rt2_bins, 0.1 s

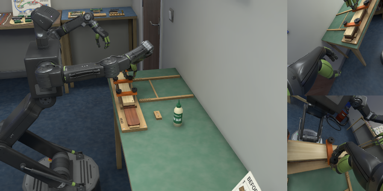R 494 -2 103, 0 0 -100, -84 54 -1, 24, tips 14 26 124, 24 65 125, 7 66 124, -10 40 63, -21 39 57. L 370 437 151, 0 0 -100, -82 58 0, 37, tips 15 -21 124, 23 -73 125, 6 -73 125, -10 -40 66, -22 -39 60. Base. Camera 235 -1685 916, 17 86 -48, 98 -20 0

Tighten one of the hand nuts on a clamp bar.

0 128 128 128 128 127 83 230 129 128 128 127 127 128 128 127 128 128 128 128 128 128 127 128 128 128 128 128 128 157 128 128 128 128 128 128 128 128 128 128 128 128 128 128 128 128 128 128
